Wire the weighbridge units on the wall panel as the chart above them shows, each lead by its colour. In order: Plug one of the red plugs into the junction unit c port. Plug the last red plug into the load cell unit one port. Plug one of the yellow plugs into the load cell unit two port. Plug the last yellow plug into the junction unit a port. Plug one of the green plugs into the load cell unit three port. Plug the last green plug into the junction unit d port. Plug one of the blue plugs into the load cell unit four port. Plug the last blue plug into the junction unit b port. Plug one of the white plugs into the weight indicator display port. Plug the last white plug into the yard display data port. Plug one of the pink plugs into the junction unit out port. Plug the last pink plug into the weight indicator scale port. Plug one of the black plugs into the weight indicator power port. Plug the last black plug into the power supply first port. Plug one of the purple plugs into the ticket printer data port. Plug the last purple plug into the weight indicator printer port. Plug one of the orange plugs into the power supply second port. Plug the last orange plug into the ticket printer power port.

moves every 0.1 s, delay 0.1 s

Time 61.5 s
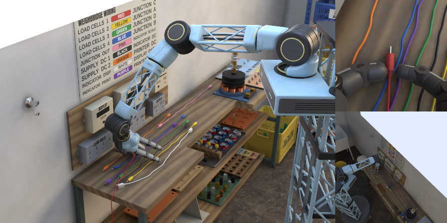C527 R462813740520584551597491476011t500482658i530625657m500516660r470624657e516672746

hold
hold
hold
hold
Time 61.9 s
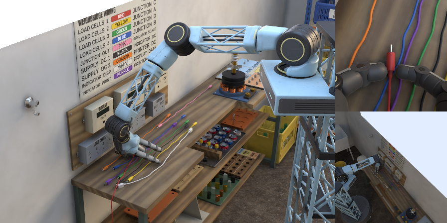C527 R462814740520584551597491476011t500482658i530625657m500516660r470624657e516674746

hold
Rt500503500m500497500
R500500500t500505500m500494500
Rt500505500
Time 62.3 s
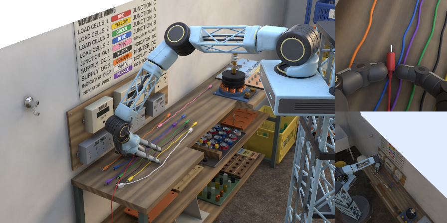C527 R462814740520584551597491476009t500483658i530625657m500515660r470624657e516674746

Rt500505500m500494500
Rt500502498i500499501m500495497r500499501
Rt500506495i500495505m500488492r500496504
Rt500510492i500493506m500482487r500493506
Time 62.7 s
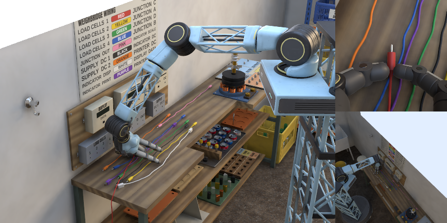C527 R462814740520584551597491476005t500485659i530624657m500513661r470624657e516673746

Rt500511492i500492507m500481487r500491507
Rt500513492i500491507m500480487r500490507
Ri500493505r500491506
R499501501500499501500i500494504r500493505
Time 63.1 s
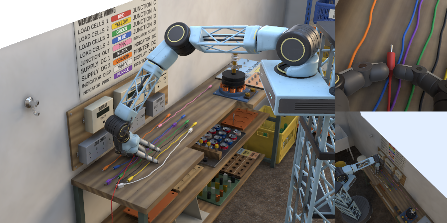C527 R462814739521584551597490476005t500485659i530614666m500513661r470615665e516674746

Ri500495503
Ri500495503r500495504
R500502501i500494504
R501500502t500519487i500495503m500472479r500496503
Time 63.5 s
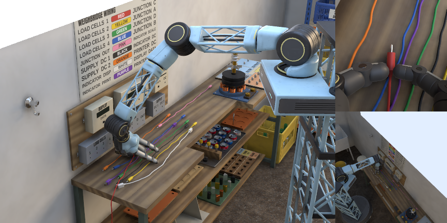C527 R462814739521584550597489477005t500485659i530607671m500513661r470613667e516674746

R502498505t500521485m500468475
R503496506t500522484m500467474
R503495506i500498501m500466474
R503496504i500498501r500497502
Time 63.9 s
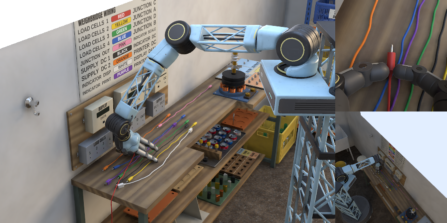C527 R463813741520584551597490477005t500485659i530602673m500513661r470610669e516672747

hold
hold
Ri500498501
hold
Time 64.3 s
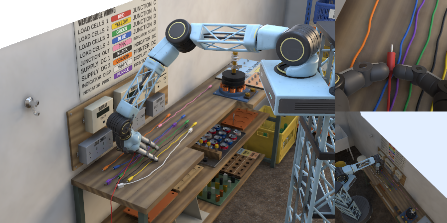C527 R463812742520584551597491477005t500485659i530601674m500513661r470608670e517671748

Rt500521485m500468476
Rt500519486i500498501m500471479
Rt500518488m500474482
Rt500516489m500475483
Rm500476484
Rt500515490m500477485
